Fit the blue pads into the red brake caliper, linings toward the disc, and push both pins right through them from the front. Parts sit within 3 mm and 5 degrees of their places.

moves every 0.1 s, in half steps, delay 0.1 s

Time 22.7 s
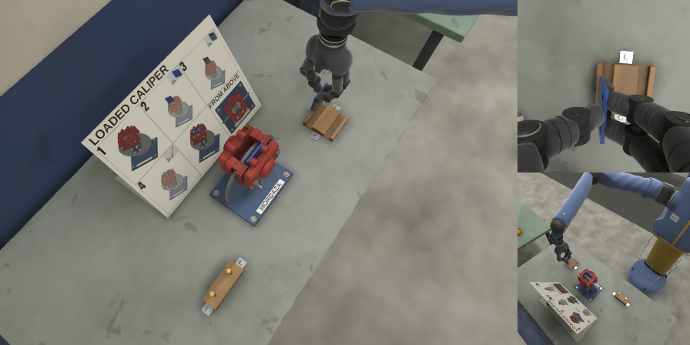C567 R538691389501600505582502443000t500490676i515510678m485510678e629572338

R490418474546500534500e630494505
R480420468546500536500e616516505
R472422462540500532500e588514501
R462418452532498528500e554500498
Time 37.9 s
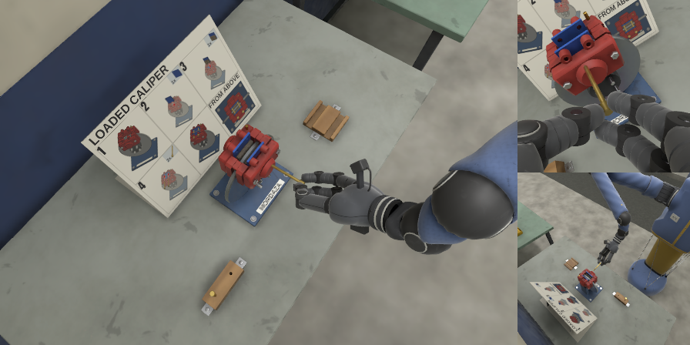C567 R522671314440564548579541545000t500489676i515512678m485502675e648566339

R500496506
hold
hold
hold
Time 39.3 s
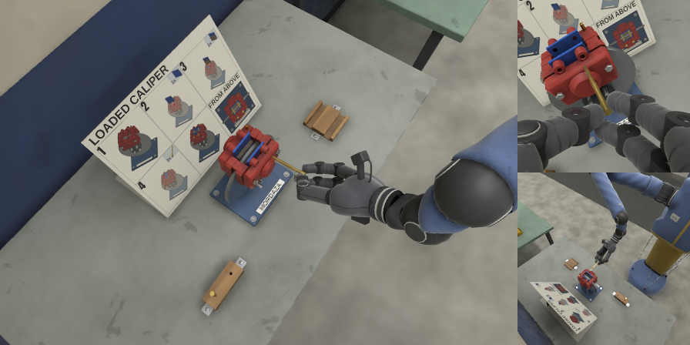C567 R522671318440562551580539546000t500489676i515512678m485502675e650567339

R484496506502504502500
R486496508
R488496508
R484496508
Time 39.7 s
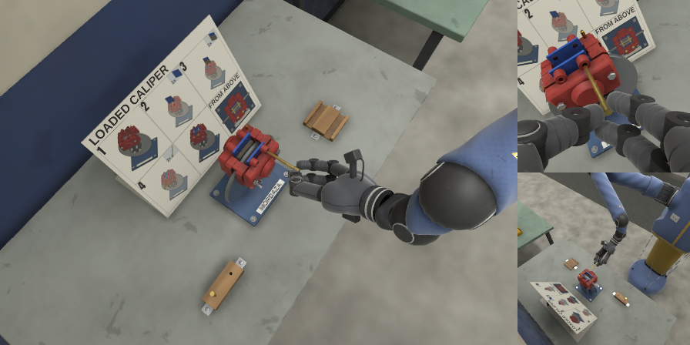C567 R519671320441561553580540544000t500489676i515512678m485502675e645566339

R478498510
R472498516e498508502
R468496520e496504500
R470494518e496510502
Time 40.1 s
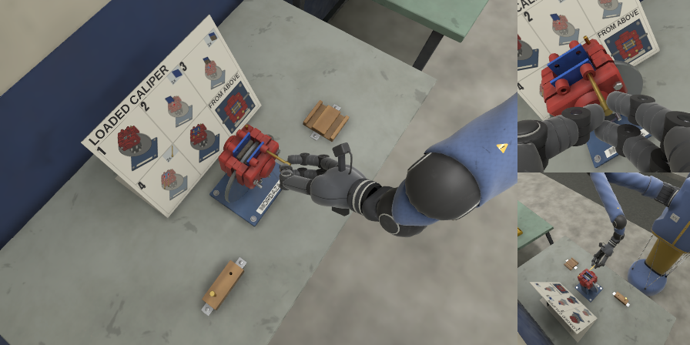C567 R513671324441561553580540544000t500489676i515512678m485502675e643567339

R474496514e500512504
R486496508
R496498500
hold
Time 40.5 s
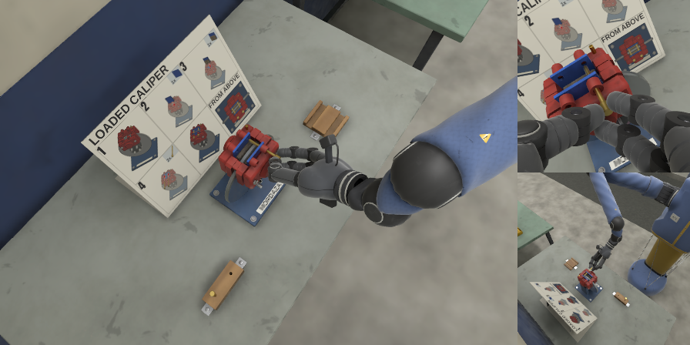C567 R510671327441561553580540544000t500489676i515512678m485502675e642567339

hold
R500496496
hold
R496496498
R492496502i500482492
R490496502
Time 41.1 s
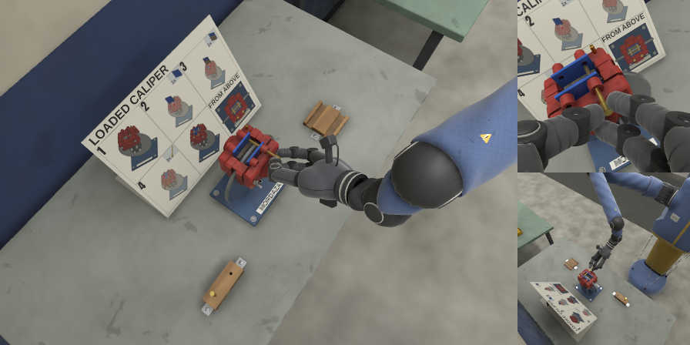C567 R509671327441561553580540544000t500489676i515512678m485502675e641567339

R492496502t500508497i500486495m500497499
Rt500503499i500495498m500499499
Rt500499500i500501500m500501500
Rt500498500i500502500m500502500
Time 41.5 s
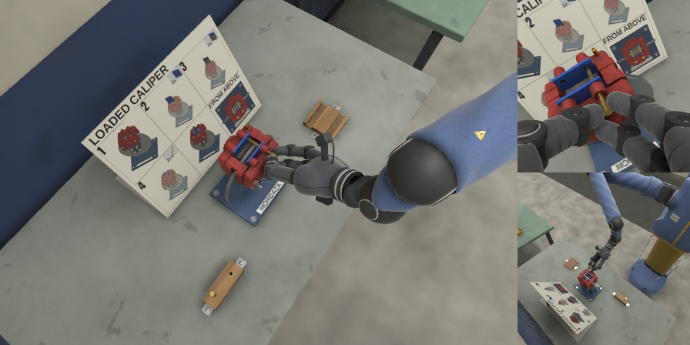C567 R508671328441561553580540544000t500489676i515512679m485502675e641567339

Rt500497499i500503499m500504500
Rt500496499i500504499m500505500
Rt500492500i500507500m500513502
Rt500493501i500505500m500513503
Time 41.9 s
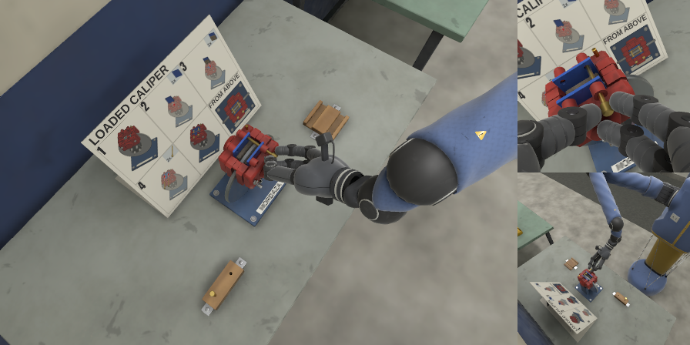C567 R508671328441561553580540544003t500485675i515516678m485505675e641568339

Rm500511502
hold
Rm500504501
Rt500499500
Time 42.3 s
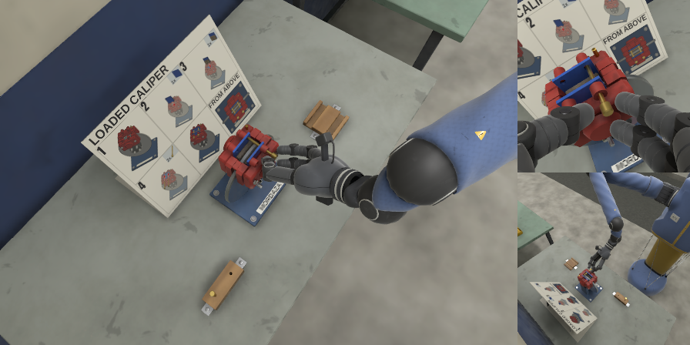C567 R508671328441561553580540544018t500479676i515520678m485518677e641568339

R502498496
R510498490
R516498482
R518498474
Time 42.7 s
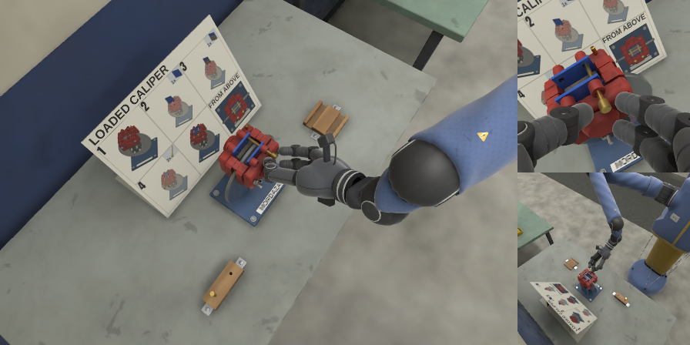C567 R509671327441561553580540544020t500478676i515521678m485520678e641568339

R516500468
R502502468
R488504472
R486502484
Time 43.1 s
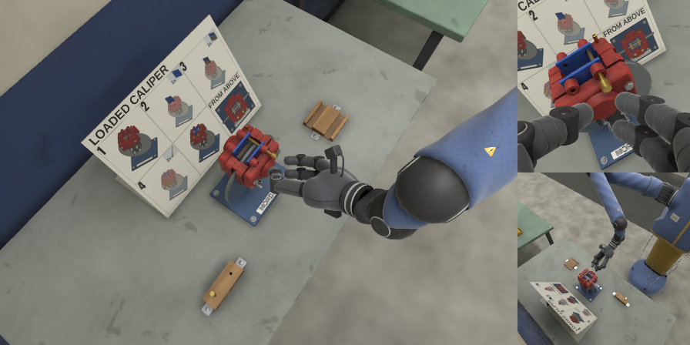C567 R511671321440560553580540544020t500478676i515521678m485520678e639567339

R490498494
R494490502e502496498
R492486506
R486488508
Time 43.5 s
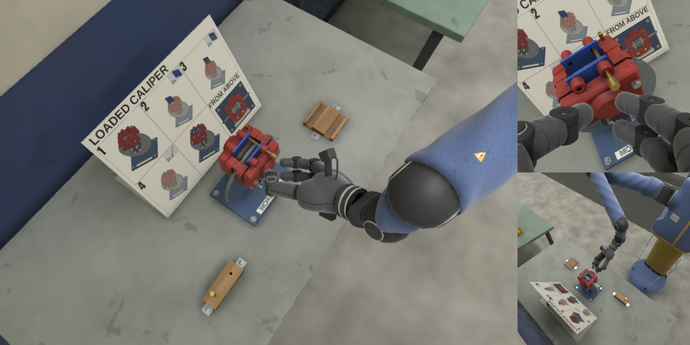C567 R509671321441561553580540544020t500478676i515521678m485520678e636566338

R482492508
R484496508
R486496506
R492496502
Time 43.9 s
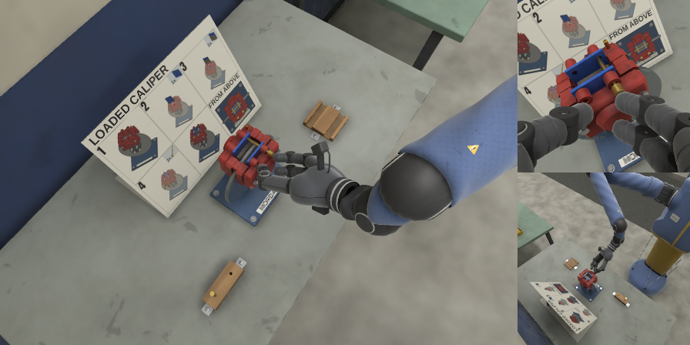C567 R505670324441561553580540544020t500478676i515521678m485520678e635566338

hold
hold
Ri500499500
R504496494500500500500
R522492480
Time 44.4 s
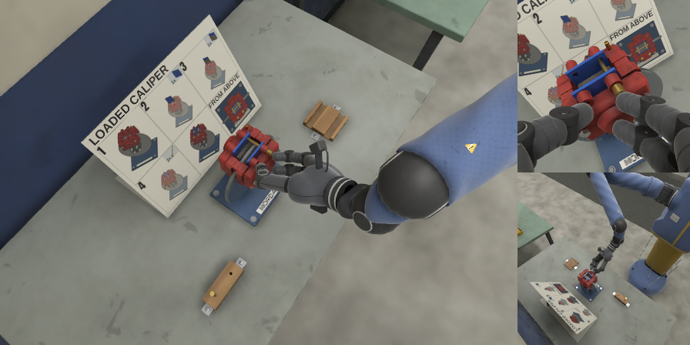C567 R505670324441561553580540544020t500478676i515521678m485520678e635566338

R542490462494504504500e520494500
R548488444482514512500e518492500
R538490434472522518500e502492498
R516498434462530524500e482496496
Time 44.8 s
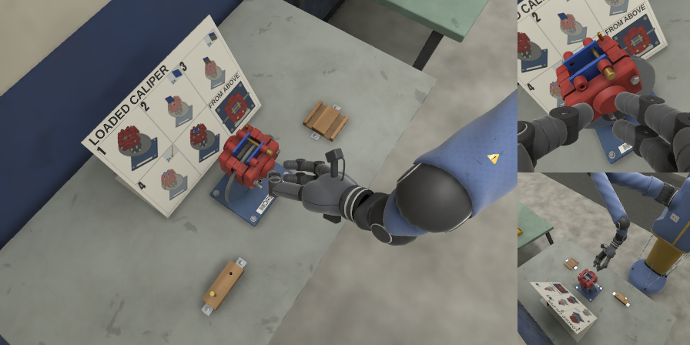C567 R512669317440561552580546538020t500478676i515520678m485520678e637564337

R494502440458534526500
R478504450456536526500
R472504454454536526500
R472504456456536526500
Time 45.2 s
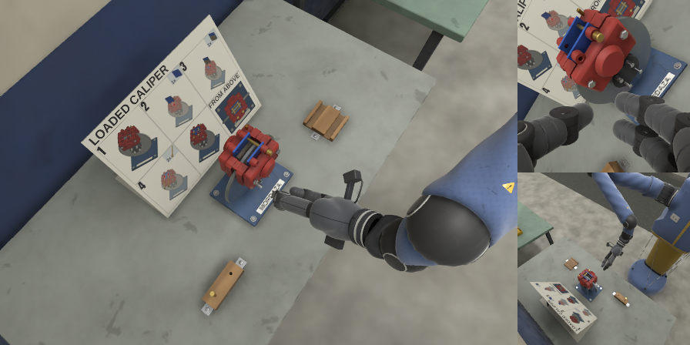C567 R512670305440565547574567503020t500478676i515520678m485520678e630563336

R472504458456536524500e476512500
R470504458456536524500e474512498
R468504456456538524500
R470506456454538522500
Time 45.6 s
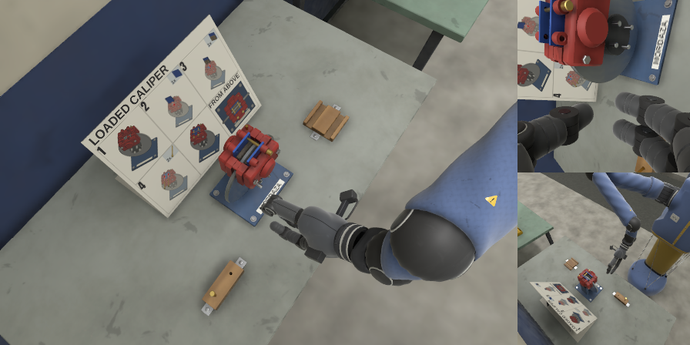C567 R506671297440568541556573462020t500478676i515520678m485520678e623564335

R470506458454538520500
R472506458454538520500
R470504458456538520500e480520500
R470504458456538520500e478520498
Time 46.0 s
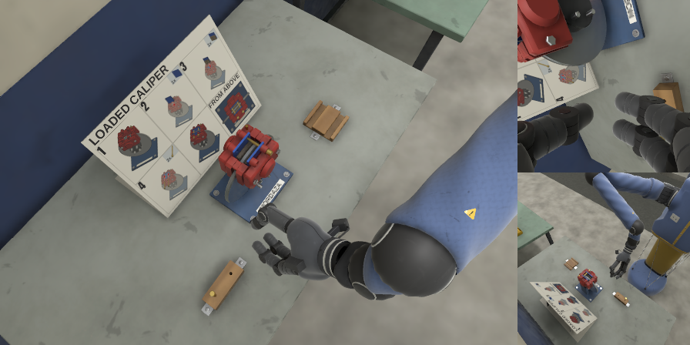C567 R500673288440572535529561426020t500478676i515520678m485520678e616568335

R470504456456540518500
R470506458456540516500
R470508458454540516500
R470512460454540516500
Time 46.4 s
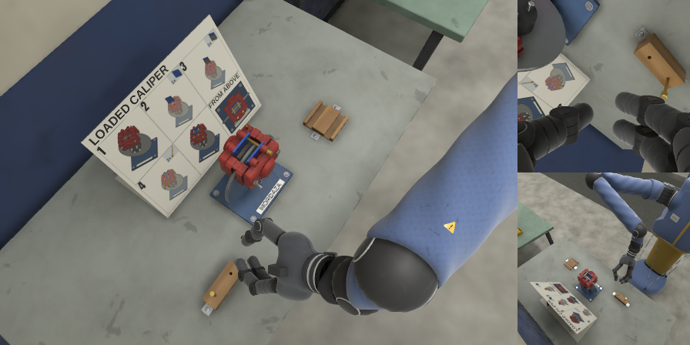C567 R493675279439574529497534406020t500478676i515520678m485520678e609572333

R470512462456540516500e482534502
R472518464456540514500
R472522464456540512500
R470530466454542512500
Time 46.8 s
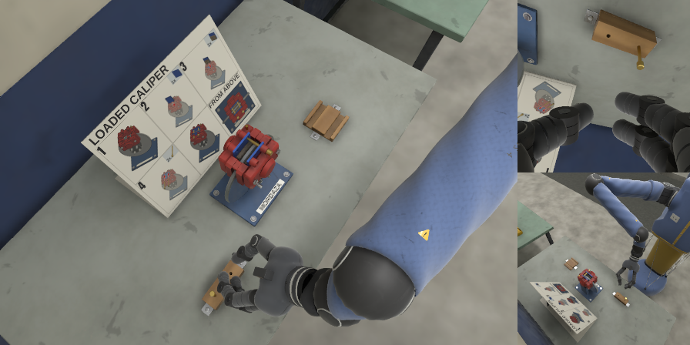C567 R487678272439576523466501406020t500478676i515520678m485520678e603578333

R468536470456540510500
R470550474462534508500e488562504
R474558478470528506500
R480552486482516504500
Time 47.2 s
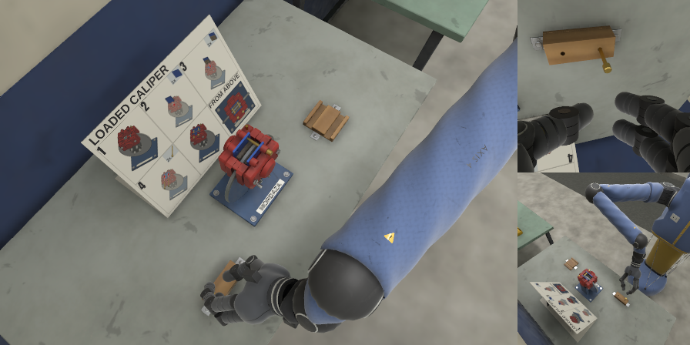C567 R480687266439578516442470424020t500478676i515520678m485520678e598589333

R488540494494506504500
R496520498
R500504496
R500496496500500500500
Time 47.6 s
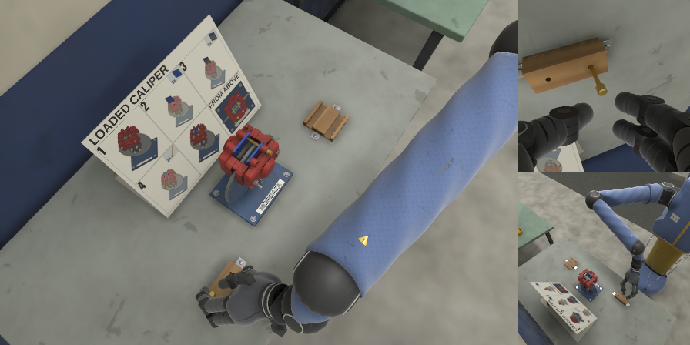C567 R477696264439578515437463432020t500478676i515520678m485520678e597598333

hold
hold
hold
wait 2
R500498500
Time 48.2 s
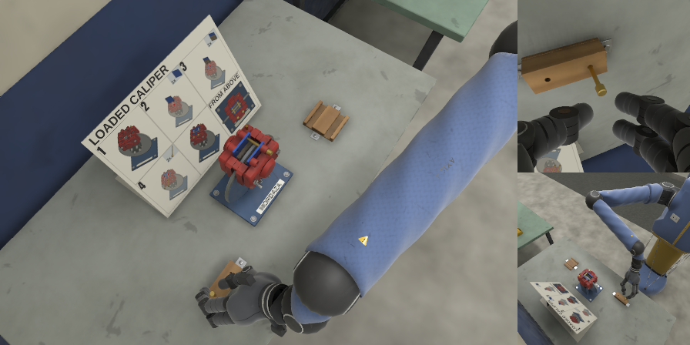C567 R477696264439578515437463432020t500478676i515520678m485520678e596598333

hold
hold
hold
R492514498t500501500m500499500
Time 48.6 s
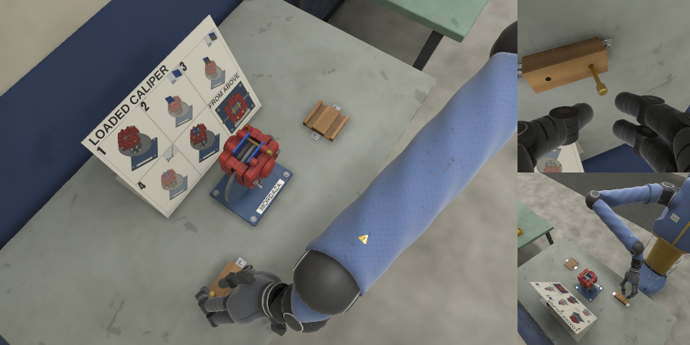C567 R477696264439578514437463432020t500478676i515520678m485520678e597598333

R486532498t500504499i500497499m500497499e490524500
R486538500t500501500i500499500m500498500
R490528498m500501500
R496514498m500501501
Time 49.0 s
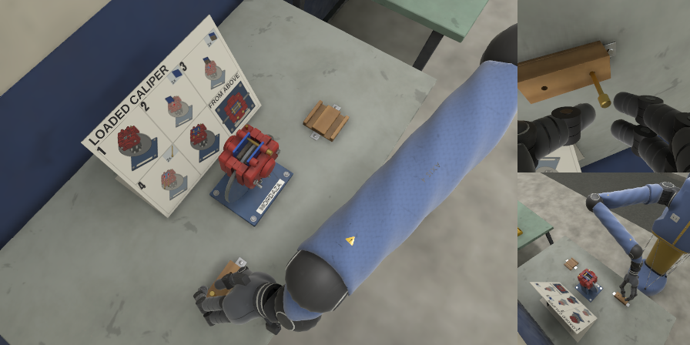C567 R474703265439578515437463432016t500480676i515519678m485518678e595601332

Rm500501500
hold
Rt500503500i500496500m500495499
Rt500504500m500495500
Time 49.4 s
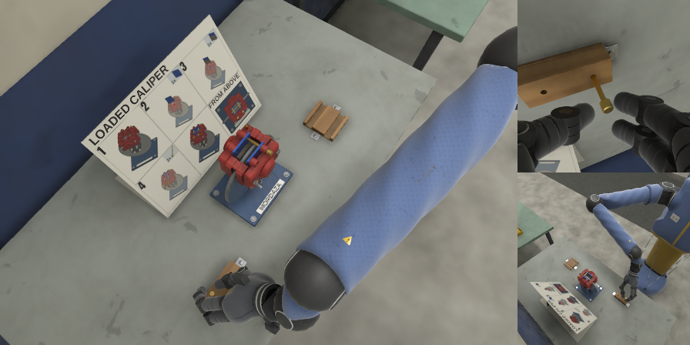C567 R474704265439578515437463432016t500480676i515519678m485519678e595603332

Rt500504500i500495500
Rt500504500i500495500m500496500
Rt500504500i500495500m500495500
Rt500504500i500495500m500495500
